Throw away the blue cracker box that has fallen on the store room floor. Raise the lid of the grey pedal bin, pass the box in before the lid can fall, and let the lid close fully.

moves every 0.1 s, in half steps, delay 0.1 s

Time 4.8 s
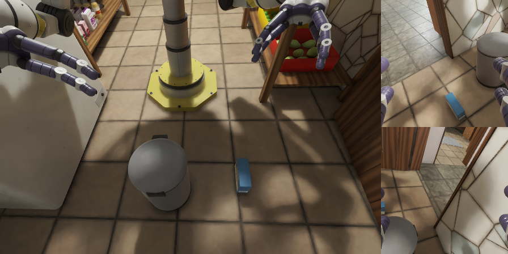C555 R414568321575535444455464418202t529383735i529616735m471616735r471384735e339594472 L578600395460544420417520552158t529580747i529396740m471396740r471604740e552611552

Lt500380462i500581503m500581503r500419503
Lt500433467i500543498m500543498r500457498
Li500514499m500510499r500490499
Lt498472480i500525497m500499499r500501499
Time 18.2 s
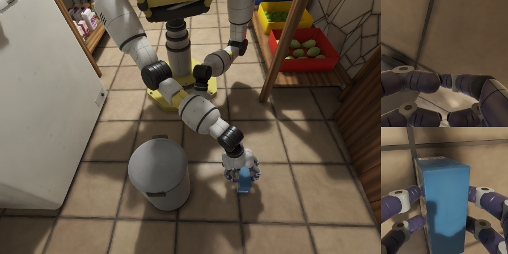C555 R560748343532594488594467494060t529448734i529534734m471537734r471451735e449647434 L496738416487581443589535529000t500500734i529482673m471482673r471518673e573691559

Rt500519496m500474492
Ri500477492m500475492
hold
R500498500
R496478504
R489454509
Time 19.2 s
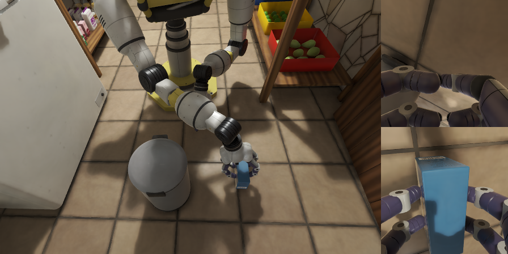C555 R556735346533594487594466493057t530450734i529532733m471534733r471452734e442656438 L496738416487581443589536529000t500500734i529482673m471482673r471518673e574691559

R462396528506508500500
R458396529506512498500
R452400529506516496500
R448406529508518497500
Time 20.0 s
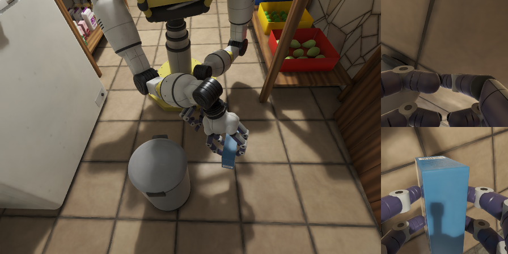C555 R538697357535592483588461473057t530450734i529532733m471534733r471452734e430668447 L496738416486581443589536529000t500500734i529482673m471482673r471518673e574691559

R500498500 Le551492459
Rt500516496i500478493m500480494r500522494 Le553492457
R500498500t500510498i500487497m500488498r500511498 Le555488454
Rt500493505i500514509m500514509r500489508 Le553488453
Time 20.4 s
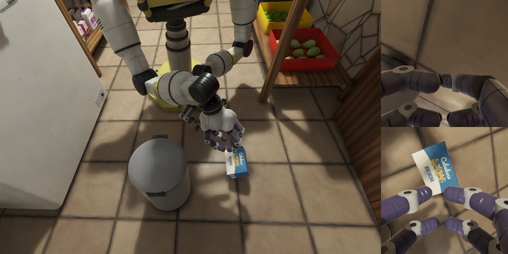C555 R534692359535592484587462468015t530469730i529509726m471510726r471480727e429668446 L496738416488581442589535530000t500500734i529482673m471482673r471518673e583690552

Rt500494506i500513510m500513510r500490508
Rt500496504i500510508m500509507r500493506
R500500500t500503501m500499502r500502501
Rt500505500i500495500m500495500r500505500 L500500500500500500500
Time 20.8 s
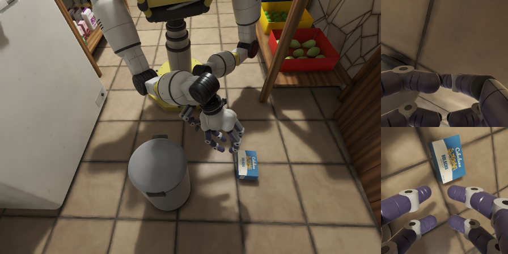C555 R534693359535593484587462468026t530466735i529518734m471519735r471473734e430668446 L496738416487581442589535530000t500500734i529482673m471482673r471518673e589688547

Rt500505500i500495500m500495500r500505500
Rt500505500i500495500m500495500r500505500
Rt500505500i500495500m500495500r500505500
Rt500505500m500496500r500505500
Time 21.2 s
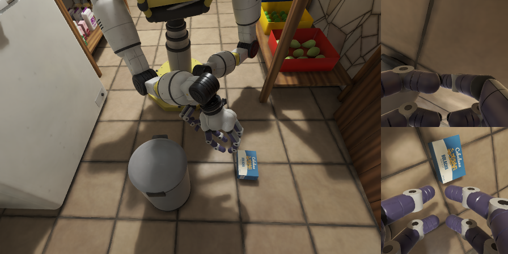C555 R534693359535593484587462468014t530473735i529512735m471513735r471478735e430668446 L496738416487581442589535530000t500500734i529482673m471482673r471518673e589688547

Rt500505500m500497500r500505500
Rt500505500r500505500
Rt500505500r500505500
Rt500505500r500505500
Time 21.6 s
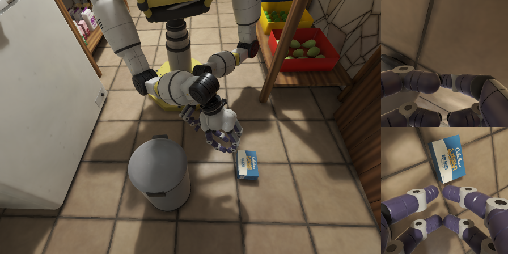C555 R534693359535593484587462468005t530479735i529509735m471509735r471484735e430668446 L496738416487581442589535530000t500500734i529482673m471482673r471518673e589688547

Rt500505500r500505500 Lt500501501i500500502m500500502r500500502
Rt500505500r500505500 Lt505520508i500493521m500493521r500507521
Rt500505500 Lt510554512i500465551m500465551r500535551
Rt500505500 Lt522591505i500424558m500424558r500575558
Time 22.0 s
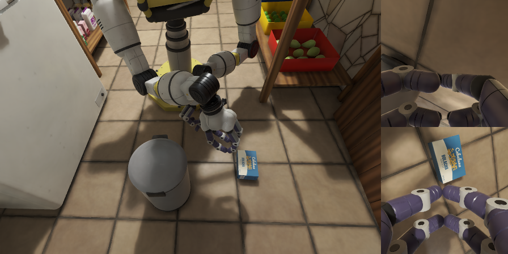C555 R534693359535593484587462468000t530484735i529509735m471510735r471487735e430668446 L496738416487581442589535530000t500501735i529482674m471482675r471518675e589688547

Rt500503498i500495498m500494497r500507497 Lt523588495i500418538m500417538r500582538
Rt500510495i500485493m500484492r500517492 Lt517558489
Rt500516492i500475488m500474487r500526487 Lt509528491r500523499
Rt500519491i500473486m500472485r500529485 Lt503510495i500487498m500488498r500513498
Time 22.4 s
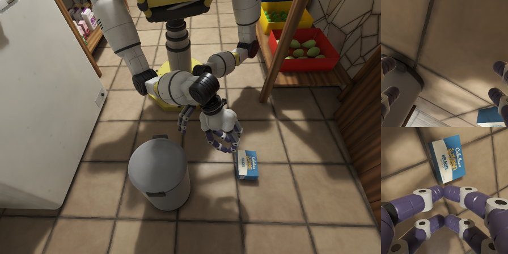C555 R534693359535593484587462468000t530488734i529509734m471510735r471489735e430668446 L496738416487581443589535530185t526607739i529396737m471396737r471604737e589688547

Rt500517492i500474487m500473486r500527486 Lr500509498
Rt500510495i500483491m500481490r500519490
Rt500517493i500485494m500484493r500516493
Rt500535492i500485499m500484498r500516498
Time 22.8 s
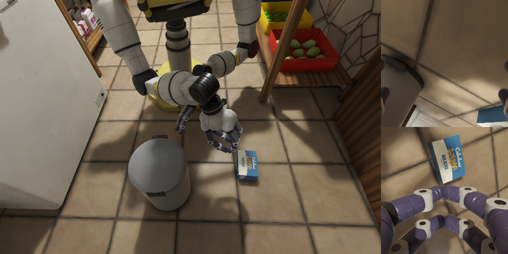C555 R534693359535593484587462468000t530488734i529508734m471510734r471490734e430668446 L496738416487581442589535530202t529616735i529384735m471384735r471616735e589688547

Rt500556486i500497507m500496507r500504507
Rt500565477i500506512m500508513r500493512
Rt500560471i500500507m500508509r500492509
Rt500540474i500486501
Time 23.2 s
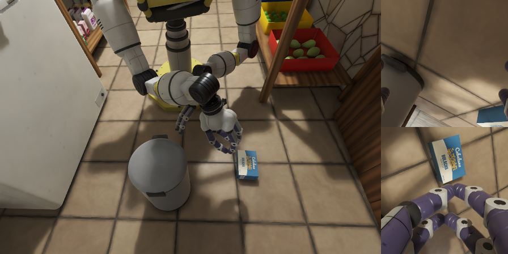C555 R534693359535592484587462468000t530519735i529534748m471512743r471488743e430668446 L496738416487581442589535530202t529617734i529383735m471384735r471617735e589688547

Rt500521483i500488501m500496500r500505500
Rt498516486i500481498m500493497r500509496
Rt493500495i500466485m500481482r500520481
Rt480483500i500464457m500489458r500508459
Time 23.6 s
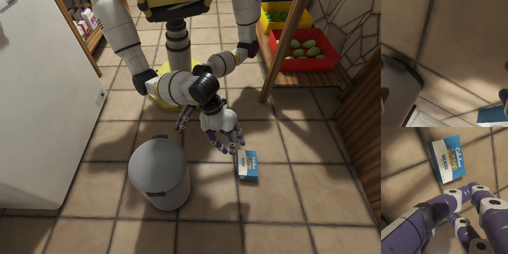C555 R534693359535593484587462468000t529534728i529553753m471514747r471487747e430668446 L496738416487581442589535530202t529617734i529383735m471384735r471617735e589688547

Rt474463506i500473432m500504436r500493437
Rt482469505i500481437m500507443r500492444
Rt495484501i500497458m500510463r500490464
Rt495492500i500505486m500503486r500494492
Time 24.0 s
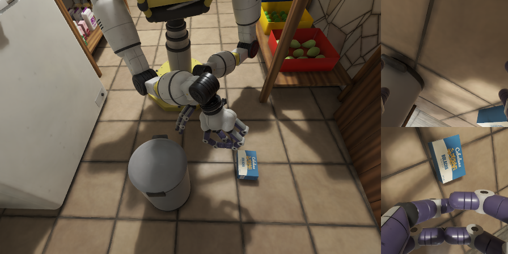C555 R534693359535592484587462468000t505502732i529519690m471512687r471487686e430668446 L496738416487581442589535530202t529617734i529383735m471384735r471617735e589688547

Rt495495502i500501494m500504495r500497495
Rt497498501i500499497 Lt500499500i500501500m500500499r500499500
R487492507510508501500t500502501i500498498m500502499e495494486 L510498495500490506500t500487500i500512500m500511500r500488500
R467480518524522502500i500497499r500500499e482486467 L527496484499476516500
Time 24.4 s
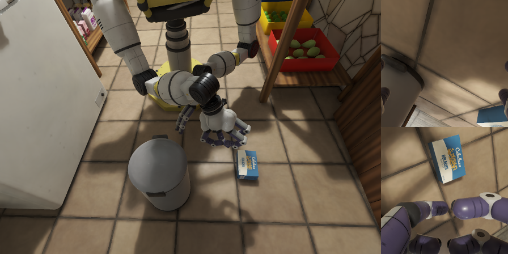C555 R534693359535593484587462468002t500495733i529523675m471519673r471481674e430668446 L496738416487581442589535530202t529616734i529383735m471384735r471617735e589688547

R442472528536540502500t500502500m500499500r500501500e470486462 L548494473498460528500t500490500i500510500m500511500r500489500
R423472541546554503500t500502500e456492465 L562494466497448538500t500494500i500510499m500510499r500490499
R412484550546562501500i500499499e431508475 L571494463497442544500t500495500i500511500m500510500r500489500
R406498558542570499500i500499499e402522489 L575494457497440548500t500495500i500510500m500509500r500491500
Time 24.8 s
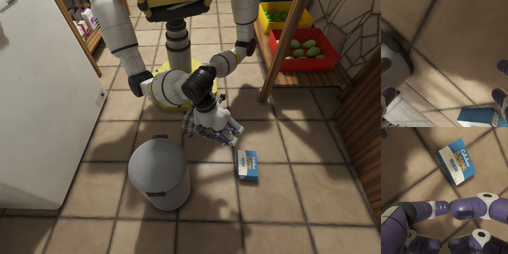C555 R524688365532595495575472439000t500498734i529520674m471519673r471481673e424667441 L504737411488578439571550550178t529602735i529398735m471399735r471601735e585689555

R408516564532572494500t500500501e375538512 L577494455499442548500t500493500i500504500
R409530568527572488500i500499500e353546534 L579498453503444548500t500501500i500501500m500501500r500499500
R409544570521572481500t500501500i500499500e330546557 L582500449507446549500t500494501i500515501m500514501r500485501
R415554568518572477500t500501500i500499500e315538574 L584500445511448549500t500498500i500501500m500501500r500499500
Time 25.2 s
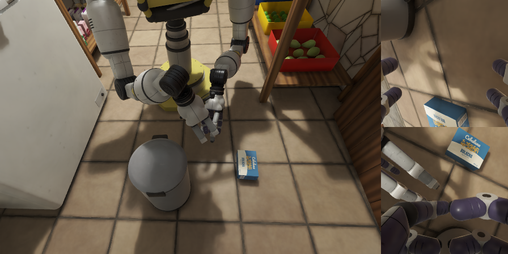C555 R505690378535593497531485406000t500499735i529519673m471518673r471482673e399674444 L520736402486575435522566572163t529595735i529407735m471407735r471593735e577690563

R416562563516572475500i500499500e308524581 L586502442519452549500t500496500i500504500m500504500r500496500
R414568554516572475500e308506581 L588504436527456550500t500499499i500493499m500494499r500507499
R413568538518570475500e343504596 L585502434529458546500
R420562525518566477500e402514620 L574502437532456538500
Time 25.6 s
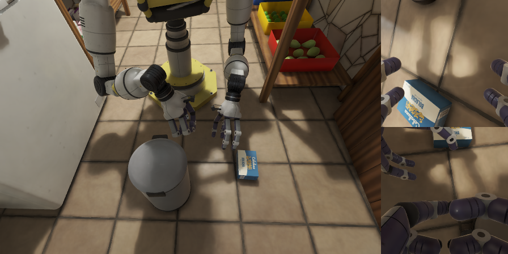C555 R488701390544588483476493403000t500500735i529518673m471518673r471482673e362680460 L538737390478577440472554579155t529592735i529412735m471411735r471588735e572692556

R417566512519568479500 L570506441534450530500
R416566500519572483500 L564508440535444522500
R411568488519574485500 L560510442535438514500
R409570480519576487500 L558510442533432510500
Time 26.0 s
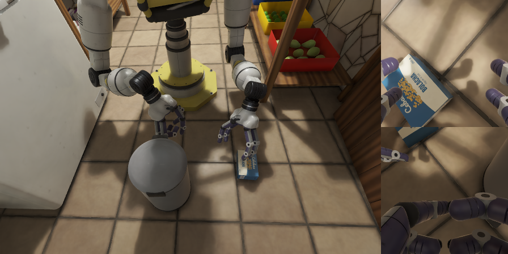C555 R472714392546584472433512427000t500500735i529518673m471518673r471482673e348684486 L552738378475583450435523572158t529592734i529408735m471408735r471592735e564691535

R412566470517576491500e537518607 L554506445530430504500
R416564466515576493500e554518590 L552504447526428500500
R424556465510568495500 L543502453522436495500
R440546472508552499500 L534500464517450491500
